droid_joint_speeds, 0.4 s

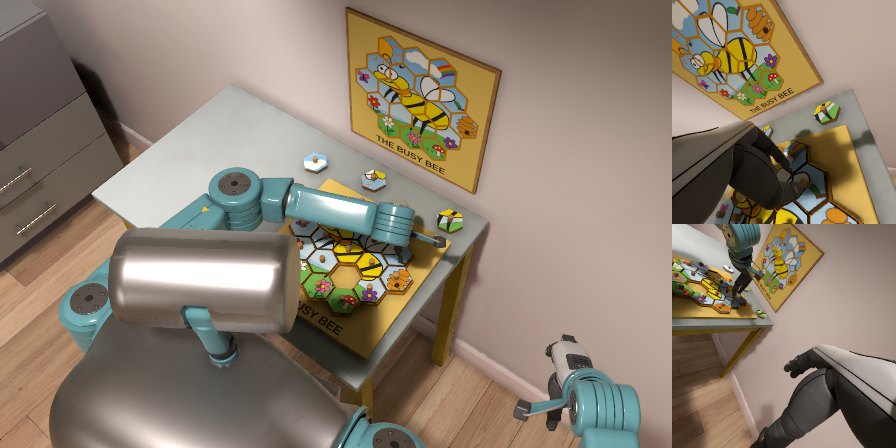R joints 76 119 -54 135 103 -50 7, 379 -403 192, 0 0 -100, 97 26 0, 96, tips 15 -12 123, 21 106 124, 4 106 125. L joints 100 -3 -91 75 49 -96 102, 599 -38 78, 0 0 -100, -90 -43 0, 12, tips 15 -28 124, 15 -66 125, 7 -43 74. Torso joints 168. Base. Camera -67 -317 1104, 50 32 -80, 48 -88 -5

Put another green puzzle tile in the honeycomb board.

[-0.01, -0.02, 0.00, -0.02, -0.01, 0.00, 0.01, 0.00, 0.000, 0.000, 0.000, 0.000, 0.000, 0.000, 0.000, 0.000, 0.000, -0.01, -0.01, 0.00, -0.04, 0.00, 0.02, -0.02, 0.87, 0.000, 0.000, 0.000, 0.000, 0.000, 0.000, 0.000, 0.000, 0.000, 0.000, 0.049, -0.001, -0.088]
